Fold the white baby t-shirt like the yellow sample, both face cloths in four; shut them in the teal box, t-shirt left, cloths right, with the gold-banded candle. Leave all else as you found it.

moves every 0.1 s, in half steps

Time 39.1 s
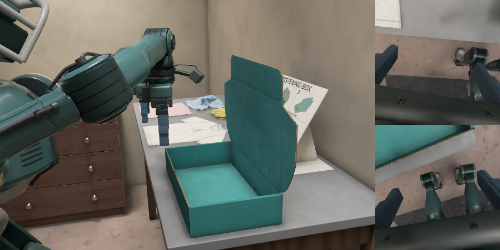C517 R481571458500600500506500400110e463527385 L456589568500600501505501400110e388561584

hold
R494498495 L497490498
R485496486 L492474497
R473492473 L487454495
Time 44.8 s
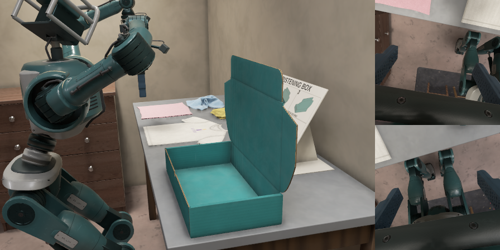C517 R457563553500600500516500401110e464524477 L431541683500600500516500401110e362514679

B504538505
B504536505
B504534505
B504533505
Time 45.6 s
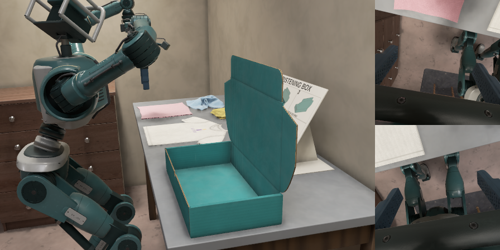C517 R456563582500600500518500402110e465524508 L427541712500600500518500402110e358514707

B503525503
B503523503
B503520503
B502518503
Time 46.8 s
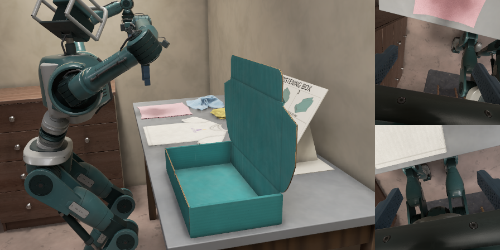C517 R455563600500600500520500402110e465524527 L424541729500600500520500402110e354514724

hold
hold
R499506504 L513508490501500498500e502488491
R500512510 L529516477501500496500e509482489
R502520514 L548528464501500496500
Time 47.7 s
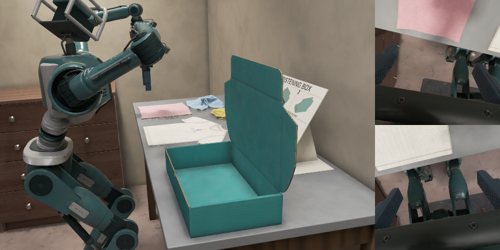C517 R455570604500600499520499402110e468525531 L440550717505600502521500402110e363508722

R501526521 L568538449502500491500
R500526520 L568538446502500491500e554486496
R500526520 L568538446500500490500e561500507
R501526521 L569540447500500490500e562502505
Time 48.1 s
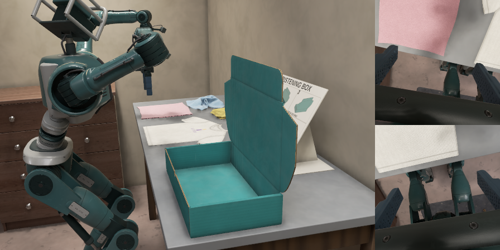C517 R455575609500600499521499402110e470527535 L454559706511599503520501402110e374505722

R501526521 L568540449500500490500e567504502
R500528520 L569538447502500491500e570508502
R500528520 L568538449500498490500e571512500
R501526521 L569538450500498490500e574518500
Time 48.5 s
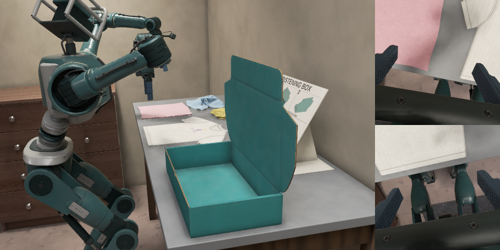C517 R455580613500600499521499402110e472529540 L466566697516599504521501402110e389506721

R501526521 L568538449500500490500e577526502
R500526520502498501500 L569538447502500491500e581534500
R501526518 L567538451503498490500e578536495
R500520516 L558532459502498491500e561526490
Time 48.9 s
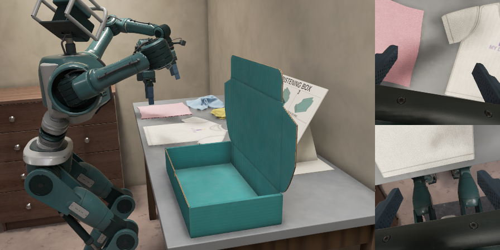C517 R455586617499600500521500402110e473531544 L482575685522597506521501402110e406512721

R500514513 L541520471501500493500e543516491
R499508507 L522510484e522510497
hold
hold
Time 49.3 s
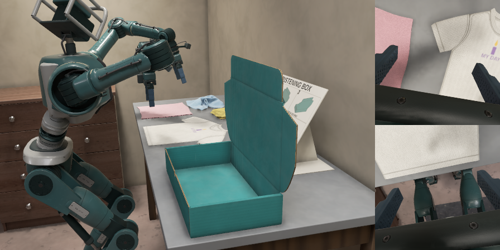C517 R455589619499600500521500402110e474532546 L487578681525597506522500402110e412514720

hold
R518506499501500498460
R540512498501500498460
R564520499500500500460
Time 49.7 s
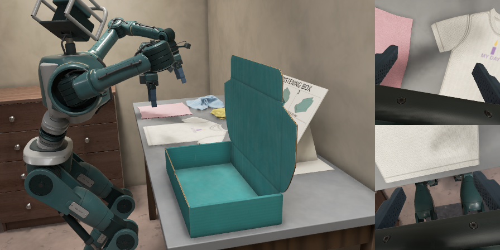C517 R459590619500600501521500402095e474533545 L487578681525597506521500402110e411514720

R580524502500500500460
R588528501498500499464e505520497
R590530499e504516501
R588528501
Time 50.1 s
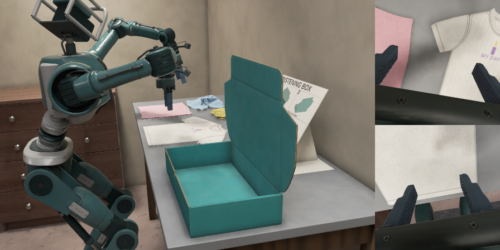C517 R474594619500600500521500402063e475538544 L487578681525597506521500402110e411515720

R590528502
R588530501
R590528499
R590528499
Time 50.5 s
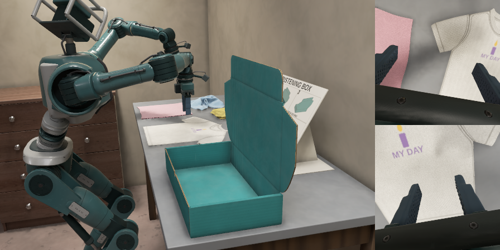C517 R495601620500600500522500402050e477543547 L487578681525597506521500402110e411515720

R590528502
R590530502
R586528501
R571522500
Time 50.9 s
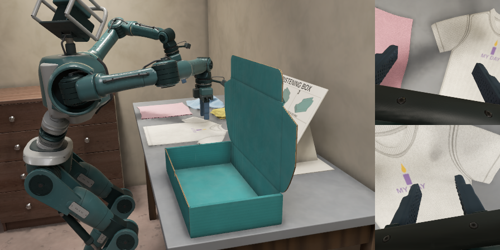C517 R513607620499600500522500402050e478549554 L487578681525597506521500402110e411515720

R552514502
R527508501
hold
R502500501
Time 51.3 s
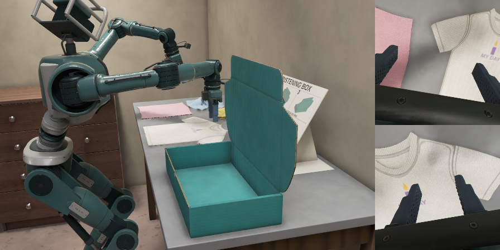C517 R520609620500600500522500402050e478551558 L487578681525597506521500402110e411515720

hold
hold
hold
L499500502
L497496508498496499500
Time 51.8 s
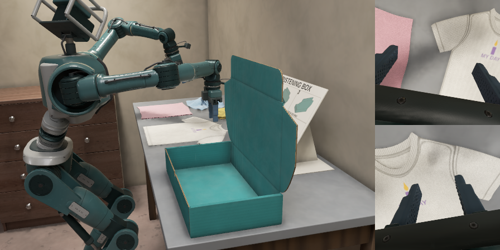C517 R520609621500600500522500402050e478551558 L487578681525597506522500402110e411515720

L495492516498494499500
L492486527498492499500
L487482536496488499500e470496512
L482478542494484498500e462494516
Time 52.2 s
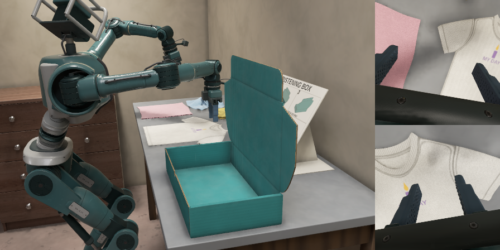C517 R521609621500600500521500402050e478551558 L486576686526596505527498404110e407515722

L477476548494482498500e456498521
L471476553491480498500e450504525
L468476557488478499500e445508525
L463476557487476497500e439512526
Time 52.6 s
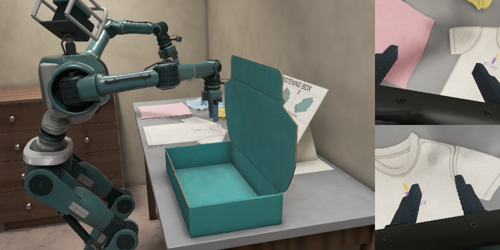C517 R520609621500600500521500402050e478551558 L480571697527596503541492409110e397515727

L457478558484476498500e435520528
L452480554481476498500e431528530
L450486550477476497500e431536530
L450492545474476497500e431544530
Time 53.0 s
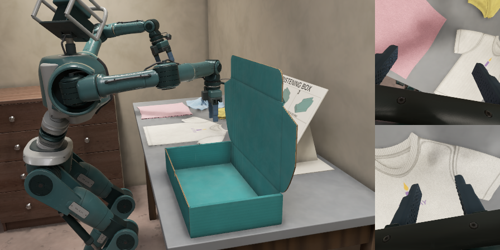C517 R520609620500600500521500402050e478551558 L469566709530595493557476421110e382521733

L451500540471476498500e437554529
L454508533468478498500e443564527
L460520525466480498500e450574525
L468530515466482498500e460582522
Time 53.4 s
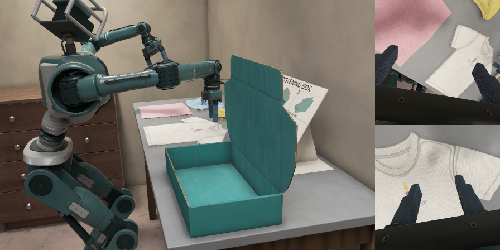C517 R520609620500600500521500402050e478551558 L460568715534591476567459439110e370534739

L479538504464484500500e472588519
L490546490463488502500e488592516
L501552476463490502500e503596515
L512554459465496503500e518598509
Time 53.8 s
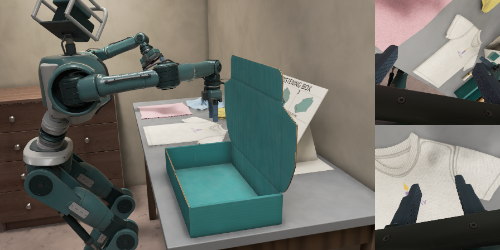C517 R520609621500600500521500402050e478551558 L459578712537582457572445458110e367554742

L521550438466502504500e536594503
L529544418469508507500e552588498
L535534400472512506500e570582492
L536524386475518506500e582570486
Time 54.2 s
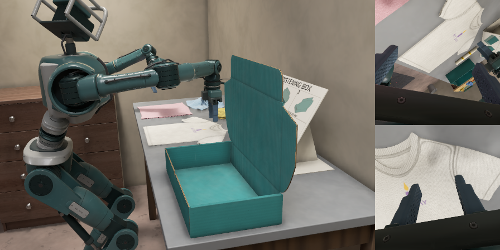C517 R520609621500600500521500402050e478551558 L465586695531572438572440466110e377573742

L532516372479522507500e592556480
L526506363488526506500e602544473
L518496357493530505500e609524468
L508492357499532504500e611506462
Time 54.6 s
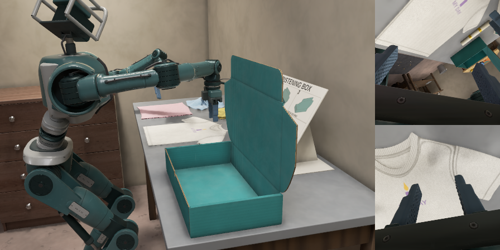C517 R520609621500600500521500402050e478551558 L470587671517567428568439459110e398582737

L500490358505534504500e612492458
L488492366510534500500e605478453
L478494373516532500500e602464448
L470498385521530499500e593454446
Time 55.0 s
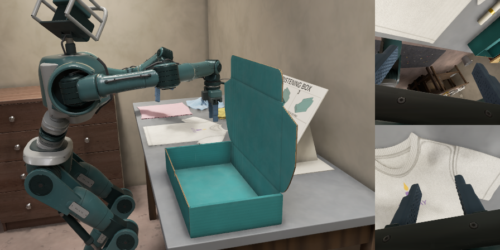C517 R521609621500600500521500402050e478551558 L468586642498572431557444440110e421578727

L466504397525528497500e584444444
L462508412528528494500e575438440
L461514426531524493500e564436441
L463520440532520492500e554432441
